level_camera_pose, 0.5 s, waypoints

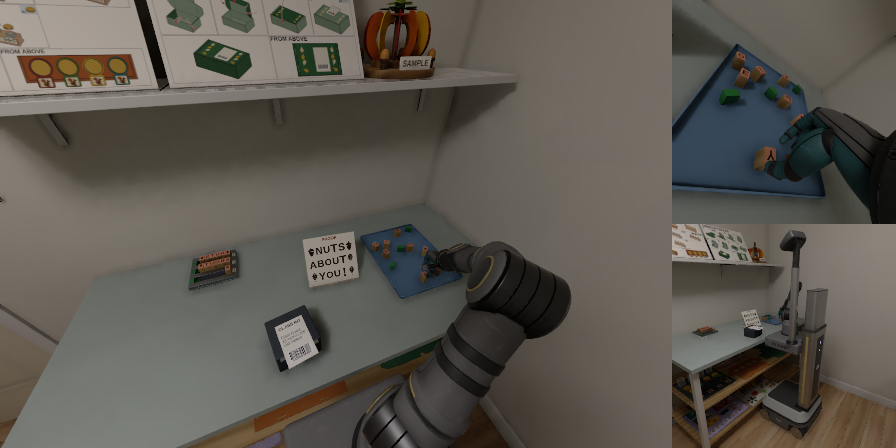R 312 620 535, -6 100 5, 10 -4 99, 18, tips 12 18 104, 12 61 105, 6 37 62. Base. Camera 676, 0 61 79, 100 0 0
R578655384494600505510496599018t500500500i500500500m500500500 B500500500

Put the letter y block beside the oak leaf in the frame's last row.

R577655383490599512568497574018
